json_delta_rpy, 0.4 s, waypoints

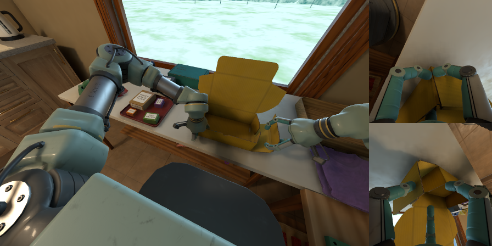R 492 -183 110, 25 43 -87, -24 89 38, 67, tips 0 -42 143, 36 21 143, -35 21 144. L 462 118 18, 21 -1 -98, 44 89 9, 7, tips 0 13 132, 5 -3 128, -14 -5 132. Base. Head 23 49. Camera 96 30 521, 61 26 -75, 39 -92 0

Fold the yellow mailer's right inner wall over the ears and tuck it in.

{"right": {"position": {"x": -1.3, "y": 33.1, "z": -9.9}, "rotation": {"roll": 0.1, "pitch": -2.6, "yaw": 0.0}, "thumb": {"thumb_x": 0.0, "thumb_y": 0.1, "thumb_z": -0.5}, "index": {"index_x": -0.1, "index_y": 0.0, "index_z": 0.1}, "middle": {"middle_x": -0.9, "middle_y": 0.8, "middle_z": -0.4}}, "left": {"position": {"x": -0.3, "y": -1.0, "z": -6.3}, "rotation": {"roll": 0.1, "pitch": 0.4, "yaw": -0.2}, "grip": 0.00, "thumb": {"thumb_x": 0.0, "thumb_y": -8.1, "thumb_z": -4.9}, "index": {"index_x": -4.3, "index_y": 2.8, "index_z": -3.1}, "middle": {"middle_x": 13.0, "middle_y": 5.3, "middle_z": -6.9}}, "base": {"forward": 0.0, "left": 0.2, "turn_left": 0.0}, "head": {"pan": -0.1, "tilt": 0.0}}
